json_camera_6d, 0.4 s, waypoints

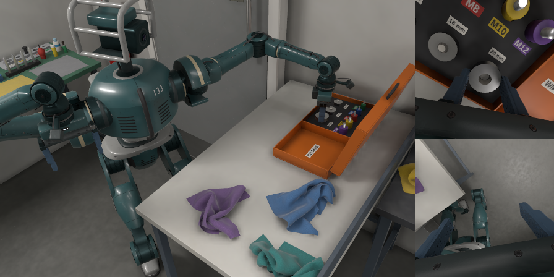R -344 48 937, 10 78 62, -88 35 -31, 110. L 444 -93 1381, 9 77 63, -30 62 -72, 49. Base. Camera 879, -9 -78 -62
{"right": {"position": [-0.344, 0.048, 0.937], "rotation": [0.460, 0.516, -0.722, -0.883, 0.353, -0.310], "gripper": 0.110}, "left": {"position": [0.444, -0.093, 1.381], "rotation": [0.949, 0.126, -0.288, -0.302, 0.620, -0.724], "gripper": 0.049}, "base": [0.000, 0.000, 0.000]}

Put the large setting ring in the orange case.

{"right": {"position": [-0.344, 0.049, 0.937], "rotation": [0.460, 0.516, -0.723, -0.883, 0.353, -0.310], "gripper": 0.110}, "left": {"position": [0.445, -0.085, 1.388], "rotation": [0.950, 0.125, -0.287, -0.301, 0.620, -0.724], "gripper": 0.040}, "base": [0.000, 0.000, 0.001]}
